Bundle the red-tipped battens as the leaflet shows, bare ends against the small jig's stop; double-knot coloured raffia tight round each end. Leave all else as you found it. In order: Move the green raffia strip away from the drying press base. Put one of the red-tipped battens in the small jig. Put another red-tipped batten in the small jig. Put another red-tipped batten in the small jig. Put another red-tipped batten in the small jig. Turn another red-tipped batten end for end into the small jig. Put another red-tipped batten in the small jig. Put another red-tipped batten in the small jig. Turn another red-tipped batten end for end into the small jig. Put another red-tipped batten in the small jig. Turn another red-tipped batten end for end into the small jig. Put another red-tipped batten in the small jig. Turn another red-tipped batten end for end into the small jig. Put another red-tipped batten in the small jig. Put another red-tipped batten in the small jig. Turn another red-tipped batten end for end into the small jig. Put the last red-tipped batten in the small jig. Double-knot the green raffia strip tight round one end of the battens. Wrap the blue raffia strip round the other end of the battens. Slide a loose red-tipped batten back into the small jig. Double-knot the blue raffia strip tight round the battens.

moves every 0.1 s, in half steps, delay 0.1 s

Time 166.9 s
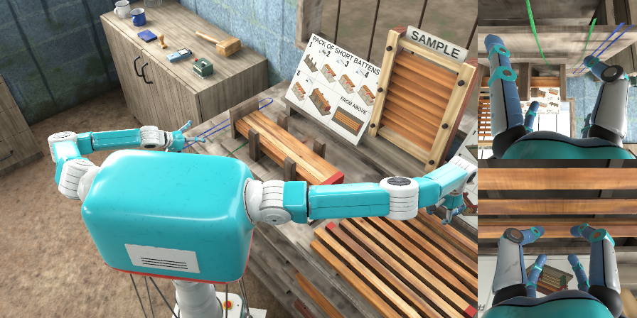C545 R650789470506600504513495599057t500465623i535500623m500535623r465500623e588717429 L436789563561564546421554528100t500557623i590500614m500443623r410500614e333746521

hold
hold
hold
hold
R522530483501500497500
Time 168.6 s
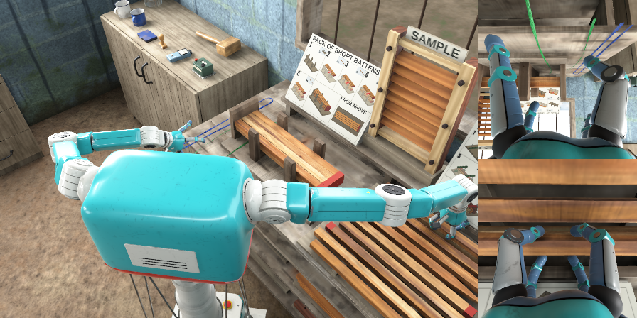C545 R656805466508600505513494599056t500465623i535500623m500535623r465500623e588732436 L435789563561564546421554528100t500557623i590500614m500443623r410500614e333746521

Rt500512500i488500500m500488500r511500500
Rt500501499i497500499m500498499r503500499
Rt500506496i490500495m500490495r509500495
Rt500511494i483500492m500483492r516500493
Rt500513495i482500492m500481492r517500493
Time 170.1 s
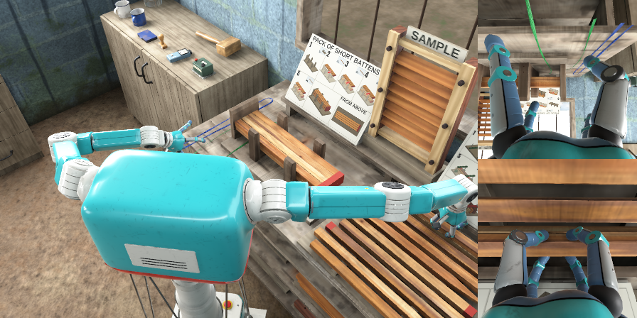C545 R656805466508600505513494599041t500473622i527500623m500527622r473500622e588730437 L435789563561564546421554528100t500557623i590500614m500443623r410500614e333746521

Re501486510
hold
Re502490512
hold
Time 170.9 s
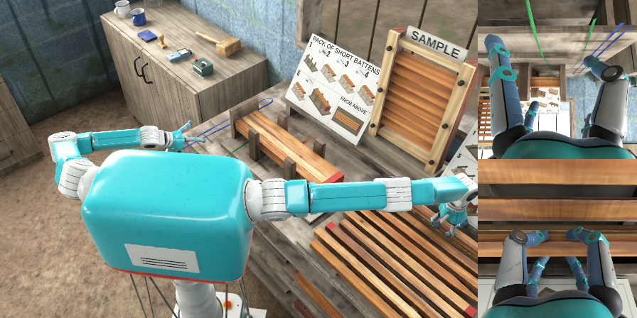C545 R656803466508600505513494599041t500473622i527500623m500527622r473500622e588724439 L435789563561564546421554528100t500557623i590500614m500443623r410500614e333746521

R469450489499500503500
R446454482497500505500
R424458474496500506500
R409458471494500506500
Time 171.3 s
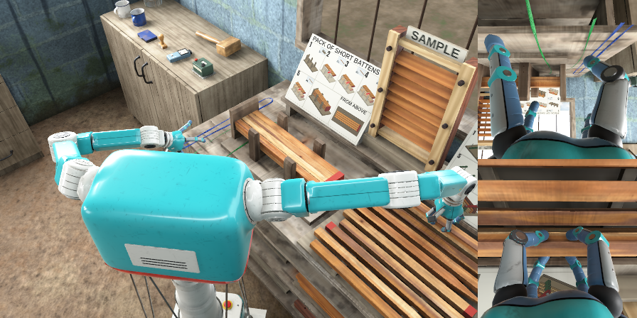C545 R649794464506600505513495599041t500473622i527500623m500527622r473500622e588710431 L435789563561564546421554528100t500557623i590500614m500443623r410500614e333746521

R400458469494500508500
R394456471496500508500
R393452488496500506500e462428462
R394448515497500505500e465444469
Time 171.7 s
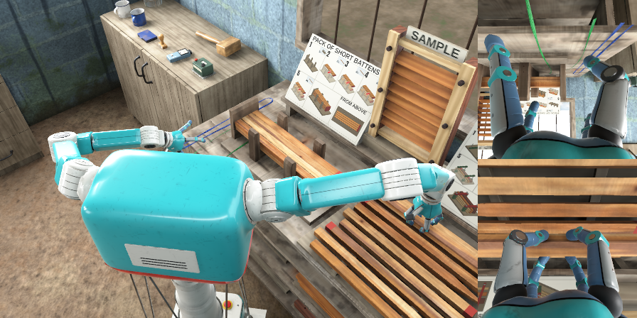C545 R625785458502600500513500599041t500473622i527500623m500527622r473500622e581690421 L435789563561564546421554528100t500557623i590500614m500443623r410500614e333746521

R400452543
R409460563
R413466576
R416470579
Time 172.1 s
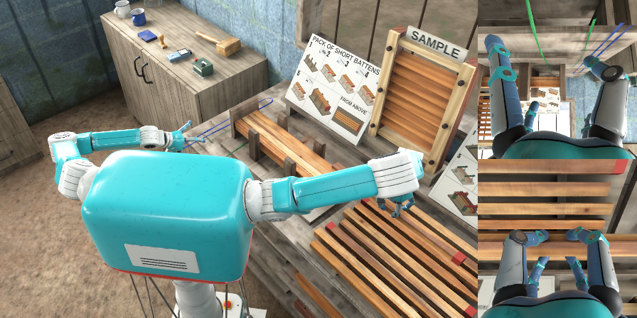C545 R606776467501600500513500599041t500473622i527500623m500527622r473500622e575681417 L435789563561564546421554528100t500557623i590500614m500443623r410500614e333746521

R417474581
R420478585500500500500m501483493r515500494
R426484589
R431490594
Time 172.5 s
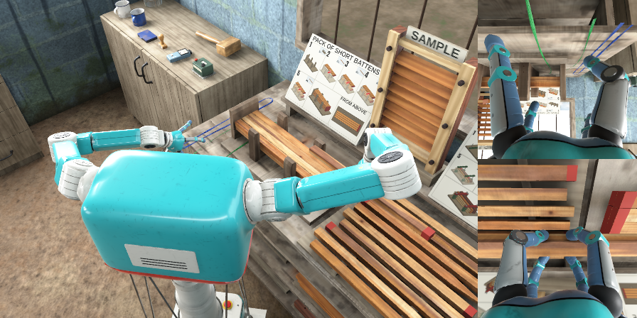C545 R587771488501600499513501599041t500473622i527500623m500527622r473500622e579685422 L435789563561564546421554528100t500557623i590500614m500443623r410500614e333746521

R433494597
R433496599
R433496599
R433496597e495572609
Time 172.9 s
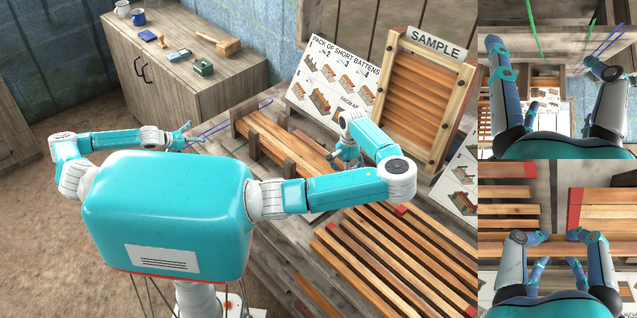C545 R572771510500600499513501599041t500473622i527500623m500527622r473500622e587707437 L435789563561564546421554528100t500557623i590500614m500443623r410500614e333746521

R431496598e480552616
R431494598e469544613
R432496595
R434496595
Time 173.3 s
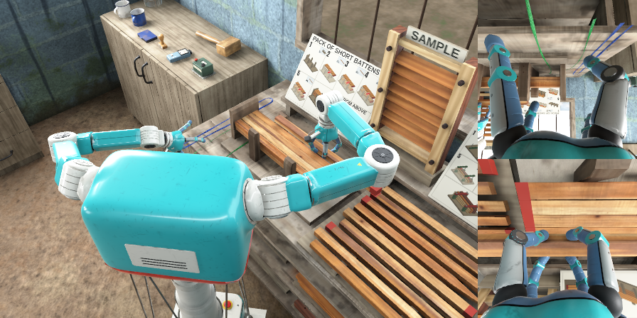C545 R558770532500600499514501599041t500473622i527500623m500527622r473500622e584721462 L435789563561564546421554528100t500557623i590500614m500443623r410500614e333746521

R434498595
R433500593
R442516580
R456534558
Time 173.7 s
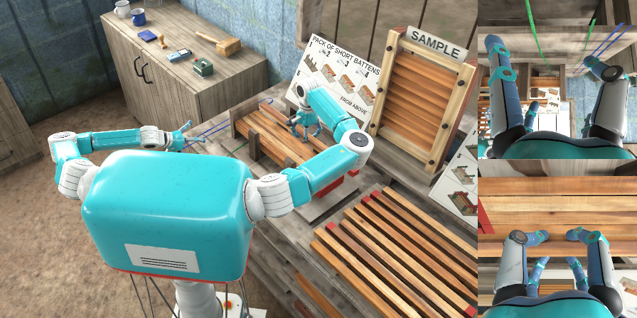C545 R544772553500600499514501599041t500473622i527500623m500527622r473500622e572726484 L435789563561564546421554528100t500557623i590500614m500443623r410500614e333746521

R470540537
R480534523
R489520512
R497506503
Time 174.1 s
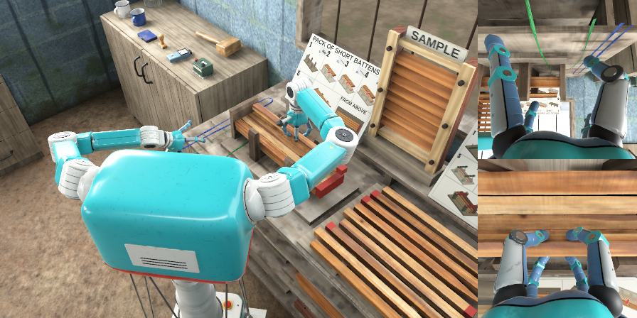C545 R538780561500600499514501599041t500473622i527500623m500527622r473500622e563730493 L435789563561564546421554528100t500557623i590500614m500443623r410500614e333746521

R499498498
hold
hold
R501496497
Rm501483493r515500495
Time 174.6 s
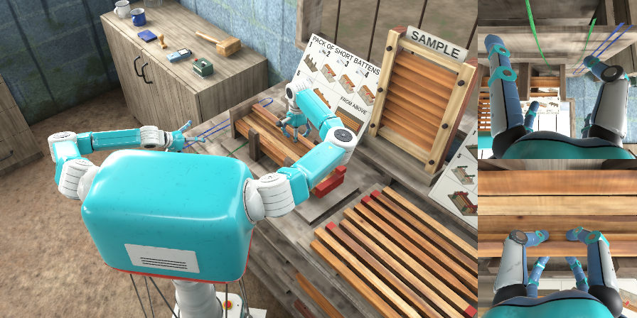C545 R538781562500600500514500599041t500473622i527500623m500527622r473500622e562731494 L435789563561564546421554528100t500557623i590500614m500443623r410500614e333746521

R501496496
Rm501483493
Rm501483493
Rm501483493
Rm501483493
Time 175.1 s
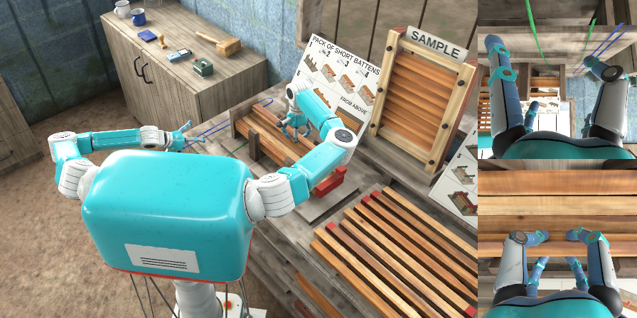C545 R538781561500600500514500599041t500473622i527500623m500527622r473500622e562731493 L435789563561564546421554528100t500557623i590500614m500443623r410500614e333746521

R499500503m501483493
R498514513m501483493
R497526522m501483493
R498524520m501483493
R500514513m501483493
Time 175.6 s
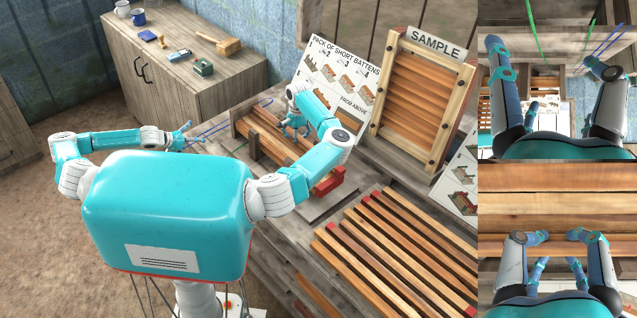C545 R538784563500600499514501599041t500473622i527500623m500527622r473500622e560733495 L435789563561564546421554528100t500557623i590500614m500443623r410500614e333746521

R502506508502500499500m501483493
R502504508m501484494r514500495
R501504508m502484494
Rt500512495m502485494
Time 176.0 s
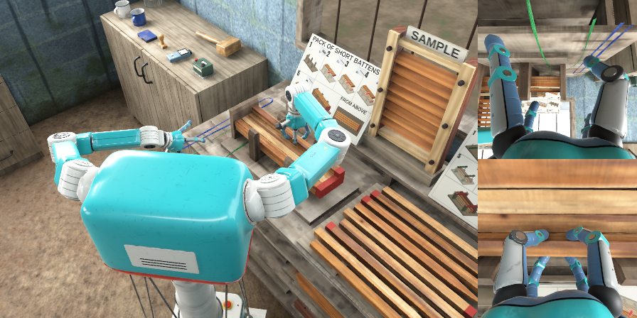C545 R538787565500600499513501599041t500473623i527500623m500526621r473500622e558734497 L435789563561564546421554528100t500557623i590500614m500443623r410500614e333746521

Rm502485494
Rm502485494
Rt500509497i488500496m501489497r509500497
Rt500503499i496500499m500497499r503500499
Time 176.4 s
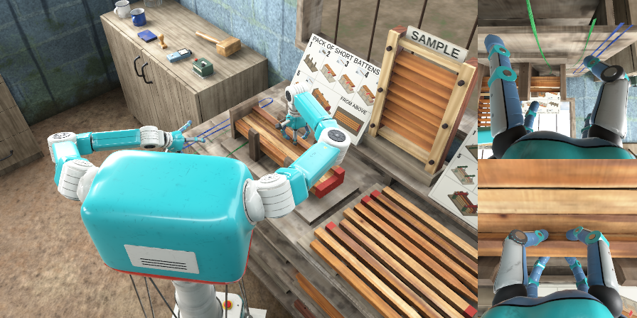C545 R538787565500600499513501599041t500472623i527500623m500526621r474500622e558734497 L435789563561564546421554528100t500557623i590500614m500443623r410500614e333746521

Rt500499500i501500500m500501500r499500500
Rt500498500i502500500m500502500r498500500
Rt500498500i502500500m500504500r497500500
R503500501t500498500i502500500r497500500
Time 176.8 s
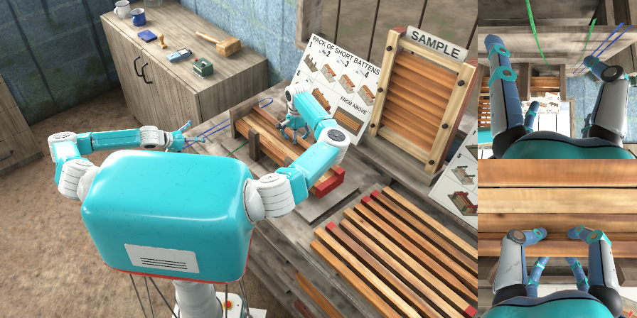C545 R538788566500600500513500599046t500469623i530500623m500528621r472500622e558734497 L435789563561564546421554528100t500557623i590500614m500443623r410500614e333746521

Rm500502500
Ri500500499
Rt500500499
hold
Rt500501499i498500499
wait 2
R501484497t500499500i501500500m500502501r497500500
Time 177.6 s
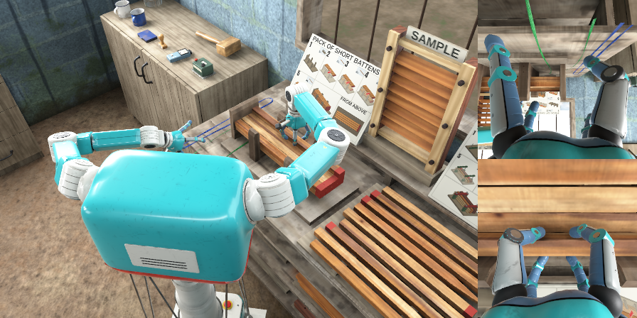C545 R538788566500600500513500599050t500467622i533500622m500530621r469500622e558734497 L435789563561564546421554528100t500557623i590500614m500443623r410500614e333746521

R503470497m500504501
R504454494t500498501i502500501r496500501
R506444486m500503501
R509440463m500502501e534472476
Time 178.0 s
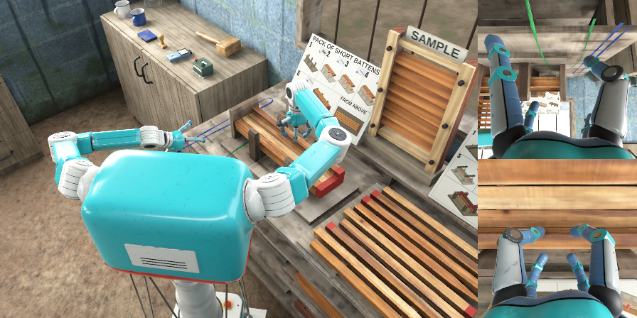C545 R539783566500600500513500599054t500466623i534500623m500533622r467500622e559732496 L435789563561564546421554528100t500557623i590500614m500443623r410500614e333746521

R517446436500502500500e555472455
R533460412500516500500
R545472397498532501500
R552486399498552501500
